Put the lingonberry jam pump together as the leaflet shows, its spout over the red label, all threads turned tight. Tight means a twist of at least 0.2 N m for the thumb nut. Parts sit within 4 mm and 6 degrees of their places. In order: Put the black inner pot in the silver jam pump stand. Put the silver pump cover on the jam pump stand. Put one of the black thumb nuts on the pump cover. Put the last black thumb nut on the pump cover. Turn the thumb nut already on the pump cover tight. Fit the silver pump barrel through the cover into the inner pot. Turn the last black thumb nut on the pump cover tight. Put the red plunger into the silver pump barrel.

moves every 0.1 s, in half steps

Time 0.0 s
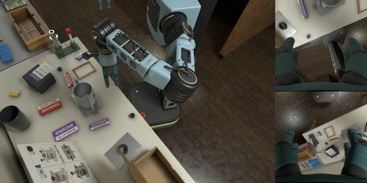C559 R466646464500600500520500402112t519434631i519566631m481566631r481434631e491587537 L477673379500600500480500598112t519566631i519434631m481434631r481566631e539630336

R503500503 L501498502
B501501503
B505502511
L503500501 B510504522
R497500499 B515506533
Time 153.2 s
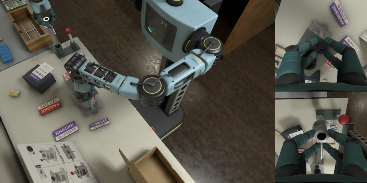C559 R392681461500600500581500559021t518482629i519519630m481510630r481490631e448634514 L448707370501600499483499401013t519514631i519485631m481485631r481515631e519649341

L504500501501354502500
L504500499501354502500e500502500
L504498499501354502500
L502498499500354500500
L504498499500354500500
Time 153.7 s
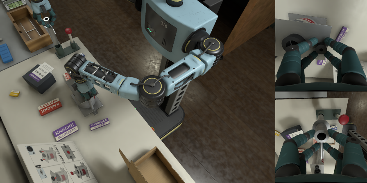C559 R392681461500600500581500559021t518482629i519519630m481510630r481490631e448635514 L448707370500600500569499427013t519514631i519485631m481485631r481515631e519649341

L504498499500354500500e496504506
L504498501500354500500
L504498501500354500500
L504500501498354501500e501502502
L504500499498354501500
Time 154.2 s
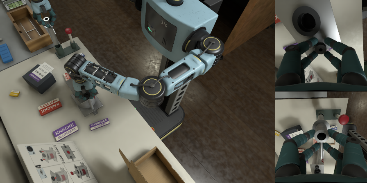C559 R392681461500600500581500559021t518482629i519519630m481510630r481490631e448634514 L448708370501600500595499532013t519514631i519485631m481485631r481515631e519650341

L504498499498354501500
L504498499499352503500
L504498499499352503500e497506503
L504498501501354502500
L504498501500354500500e499500503
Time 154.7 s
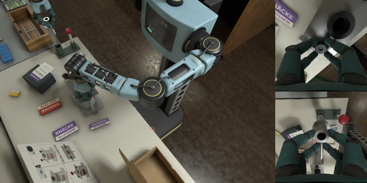C559 R392681461500600500581500559021t518482629i519519630m481510630r481490631e448634514 L448707370500600500521500598013t519514631i519485631m481485631r481515631e519651341

L504500501500354500500
L504498499498354501500
L504498499498354501500
L504498499500378500500
L504498501500422500500
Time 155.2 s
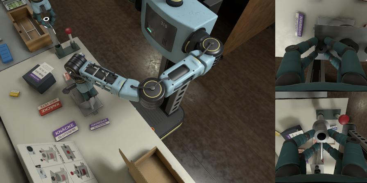C559 R392681461500600500581500559021t518482629i519519630m481510630r481490631e448635514 L448707370501600500431500573013t519514631i519485631m481485631r481515631e520652341

hold
hold
hold
hold
L504500499t500494500i500505500m500505500r500495500
L504500499501502502500
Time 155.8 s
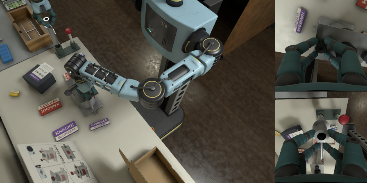C559 R392681461500600500581500559021t518482629i519519630m481510630r481490631e448635514 L449707370501600500425501566012t519514631i519486631m481485631r481514631e519653341

Lt500494500i500505500
Lt500499500i500505500m500505500r500495500
L504498501500504500500i500500499m500505500r500495500
L504498501500512500500m500505500r500495500e497492503
L504498501500548500500t500498499i500502499m500503500r500498500
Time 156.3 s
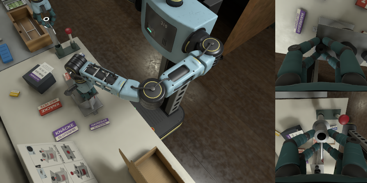C559 R392681461500600500581500559021t518482629i519519630m481510630r481490631e448635514 L448707370500600500427500568005t519510632i519489631m481492631r481507631e520653341

L504498501500590500500t500495498i500507498m500504498r500496498
L504498499500622500500
L502498499500638500500t500496499e499490503
L504498501500642500500i500506498m500504498r500496498
L504498501500644500500t500497499i500506498r500495498
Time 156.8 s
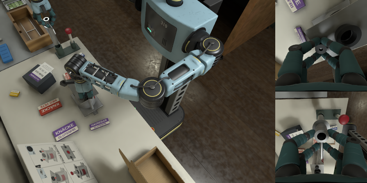C559 R392681461500600500581500559021t518482629i519519630m481510630r481490631e448634514 L448708370500600500496500600000t519506631i519492631m481493631r481507631e519651341

L504498501502644499500t500496498i500508497m500506497r500494497
L504498501502646499500r500493497
L504498501502646499500i500509497m500507497r500492497e497492503
L504498501502646499500
L503498501502644499500
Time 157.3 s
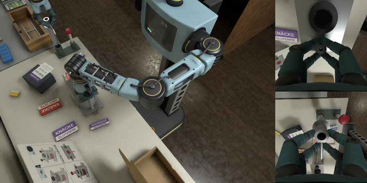C559 R392681461500600500581500559021t518482629i519519630m481510630r481490631e448634514 L448708370501600500583499555000t519505630i519492631m481494630r481506631e519650341

L503498501500644500500
L503498501500644500500
L504498501500644500500e495494504
L504498501502644499500
L504498501502646499500
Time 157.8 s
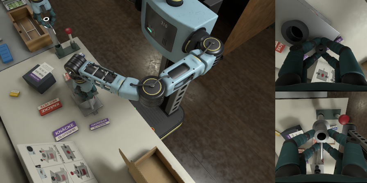C559 R392681461500600500581500559021t518482629i519519630m481510630r481490631e448634514 L448708370501600499595499468000t519506630i519493631m481494630r481507631e519649341

L504498501502646499500e497496503
L504498501500646500500
L504498501500644500500
L505498502500644500500e497494503
L504498501502644499500t499496499
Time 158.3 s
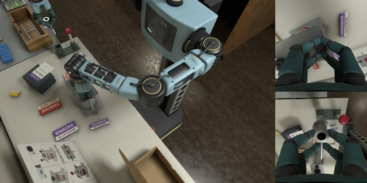C559 R392681461500600500581500559021t518482629i519519630m481510630r481490631e448634514 L448708370501600499512499401000t519505630i519493631m481497629r481506631e519649341

L504498501502646499500
L504498501500646500500
L504498501500638500500t499498499i500506497m500501499r500494497e501496502
L504498499500600500500t499497499i500507497m500501499r500494497
Lt499500500m500501500
